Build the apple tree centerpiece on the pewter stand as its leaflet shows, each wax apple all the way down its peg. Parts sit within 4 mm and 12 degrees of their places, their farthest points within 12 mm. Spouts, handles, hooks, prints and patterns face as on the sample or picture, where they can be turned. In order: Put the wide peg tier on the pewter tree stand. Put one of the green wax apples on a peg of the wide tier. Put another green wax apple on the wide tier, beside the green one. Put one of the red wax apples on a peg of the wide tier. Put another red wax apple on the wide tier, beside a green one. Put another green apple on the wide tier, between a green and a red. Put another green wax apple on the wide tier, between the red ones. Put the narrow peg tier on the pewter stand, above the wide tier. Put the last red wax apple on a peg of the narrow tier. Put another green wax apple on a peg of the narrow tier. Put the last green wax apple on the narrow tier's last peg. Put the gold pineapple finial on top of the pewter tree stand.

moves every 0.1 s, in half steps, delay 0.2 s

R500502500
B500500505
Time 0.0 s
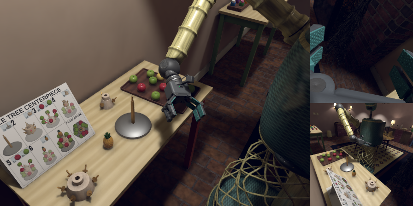C540 R534645402524528407409472468112e582554527

B500500518
B500500535
R500504494 B500500550
B500500560
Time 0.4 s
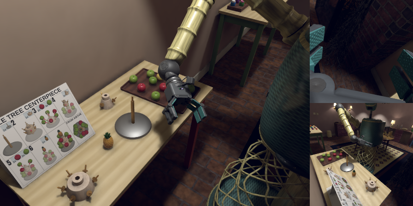C540 R535645397527528408411472465112e580554525

B500500565
B500500564
B500500558
B500500548
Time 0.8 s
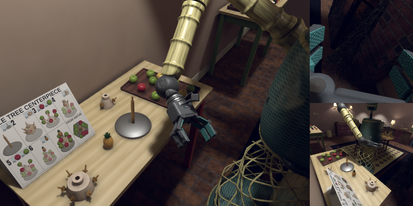C540 R542645372544528415419472449112e563554508

B500500533
B500500516
R499500504
hold
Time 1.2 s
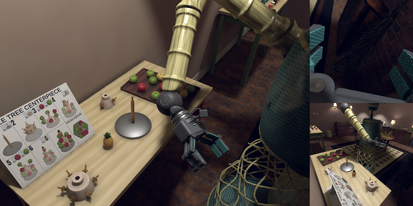C540 R549645356554528421426472439112e551554491

hold
hold
hold
hold
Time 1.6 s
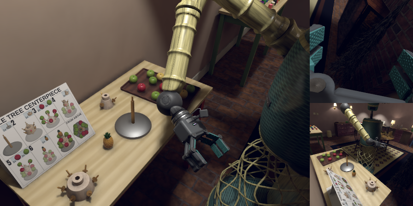C540 R549645357554528421426472439112e551554491

hold
hold
hold
R474504503500500500460
R446508507502502499460
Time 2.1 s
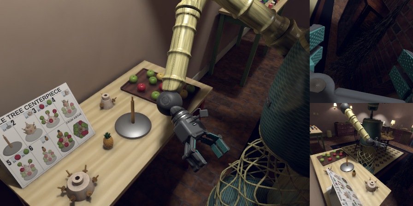C540 R549645357554528421426472439112e551554491

R424512509505512496460
R413512507507524494460
R422510509508532492482
R434508508512536491500
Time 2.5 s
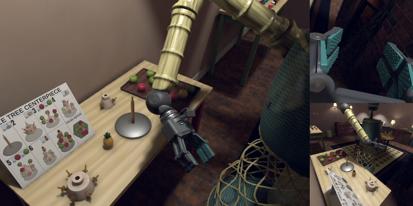C540 R536646358550529418421475443060e550556490

R443508505512536491500
R445508505512536491500
R444508507512536491500
R444508507512536492500
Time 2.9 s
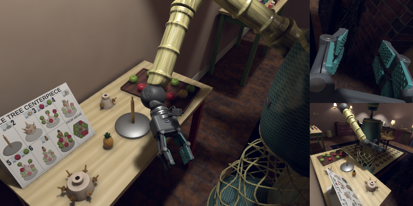C540 R522648360530533411408485464055e551555494

R445508505512536492500e513480503
R445508505512536491500e513480501
R446510507512536491500e510482499
R444510507512536492500
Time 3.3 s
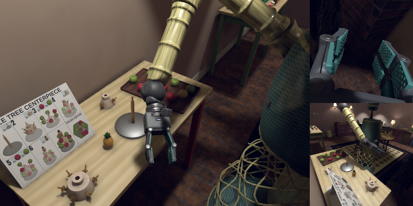C540 R509649361508540409401494489055e553553495

R444508507512536492500
R446508507512536491500
R446508507512536491500
R445508505512536492500
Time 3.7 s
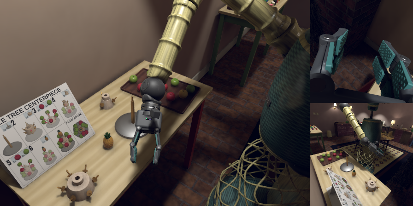C540 R496651363487548413401501515055e554550495

R446508507511534493500
R446510507510534491500
R444510507512536491500
R444508507512536491500
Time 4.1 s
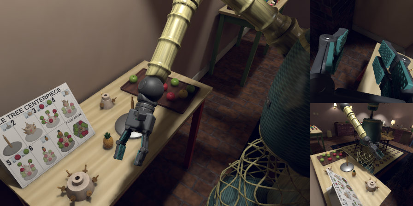C540 R484652365470557423409506540055e554550493

R446508507512536492500e505486459
R446506507512536492500e496504472
R444508507512536491500e488518480
R444510509512536491500e492512471
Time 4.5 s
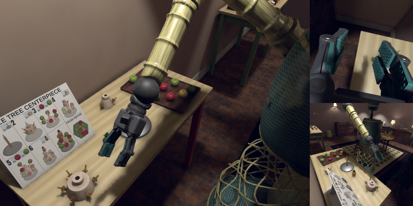C540 R472654367456565439423508564055e554549485

R446508507512536492500
R448508506512536492500
R446508507512536491500
R441510510512536491500
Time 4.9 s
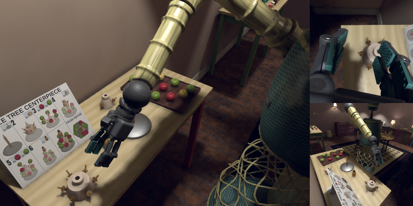C540 R460655369447574458444506582055e552552478

R432516510512534492500
R428522509513530494500
R439534506507520496500
R460542505504510499500
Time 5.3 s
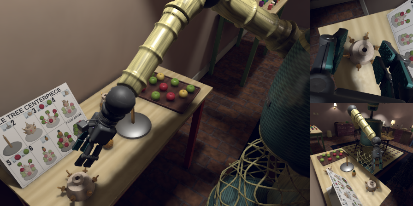C540 R446658371445581479467502594055e549558468

R480528503
hold
hold
R501502498
